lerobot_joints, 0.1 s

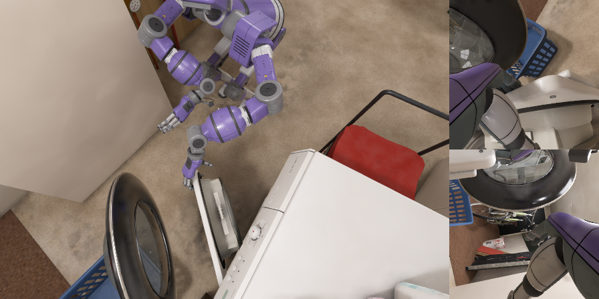R joints 153 -14 -118 97 -146 100 -101, 613 116 701, 66 -52 -55, 75 50 43, 96, tips 15 -12 123, 21 106 124, 4 106 125, -13 107 122. L joints -24 128 62 83 75 -63 21, 685 371 661, -15 39 -91, -97 10 20, 96, tips 15 11 123, 22 -105 124, 3 -106 125, -12 -107 121. Torso joints 94. Camera 780 627 1691, -22 -23 -95, -67 74 -2
{"right_j1.pos": 152.6, "right_j2.pos": -13.8, "right_j3.pos": -117.9, "right_j4.pos": 96.9, "right_j5.pos": -146.0, "right_j6.pos": 99.9, "right_j7.pos": -100.6, "right_grip.pos": 100, "right_thumb_x.pos": 14.9, "right_thumb_y.pos": -12.1, "right_thumb_z.pos": 123.1, "right_index_x.pos": 21.1, "right_index_y.pos": 105.7, "right_index_z.pos": 124.2, "right_middle_x.pos": 3.9, "right_middle_y.pos": 106.4, "right_middle_z.pos": 125.3, "right_ring_x.pos": -12.6, "right_ring_y.pos": 106.7, "right_ring_z.pos": 121.6, "left_j1.pos": -24.3, "left_j2.pos": 128.2, "left_j3.pos": 61.9, "left_j4.pos": 82.6, "left_j5.pos": 75.1, "left_j6.pos": -63.3, "left_j7.pos": 20.8, "left_grip.pos": 100, "left_thumb_x.pos": 15.2, "left_thumb_y.pos": 11.4, "left_thumb_z.pos": 122.9, "left_index_x.pos": 21.6, "left_index_y.pos": -104.6, "left_index_z.pos": 124.2, "left_middle_x.pos": 3.5, "left_middle_y.pos": -105.5, "left_middle_z.pos": 124.9, "left_ring_x.pos": -12.2, "left_ring_y.pos": -107.3, "left_ring_z.pos": 120.9, "t1.pos": 94.0}

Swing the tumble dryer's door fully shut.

{"right_j1.pos": 152.6, "right_j2.pos": -13.8, "right_j3.pos": -117.8, "right_j4.pos": 96.9, "right_j5.pos": -146.0, "right_j6.pos": 99.9, "right_j7.pos": -100.6, "right_grip.pos": 100, "right_thumb_x.pos": 14.9, "right_thumb_y.pos": -12.0, "right_thumb_z.pos": 123.1, "right_index_x.pos": 21.1, "right_index_y.pos": 105.6, "right_index_z.pos": 124.3, "right_middle_x.pos": 3.9, "right_middle_y.pos": 106.3, "right_middle_z.pos": 125.3, "right_ring_x.pos": -12.6, "right_ring_y.pos": 106.7, "right_ring_z.pos": 121.6, "left_j1.pos": -21.8, "left_j2.pos": 121.6, "left_j3.pos": 61.9, "left_j4.pos": 90.7, "left_j5.pos": 73.3, "left_j6.pos": -68.7, "left_j7.pos": 21.0, "left_grip.pos": 100, "left_thumb_x.pos": 15.2, "left_thumb_y.pos": 10.8, "left_thumb_z.pos": 123.8, "left_index_x.pos": 20.6, "left_index_y.pos": -104.5, "left_index_z.pos": 124.3, "left_middle_x.pos": 3.5, "left_middle_y.pos": -105.4, "left_middle_z.pos": 124.9, "left_ring_x.pos": -12.1, "left_ring_y.pos": -106.3, "left_ring_z.pos": 121.2, "t1.pos": 94.0}
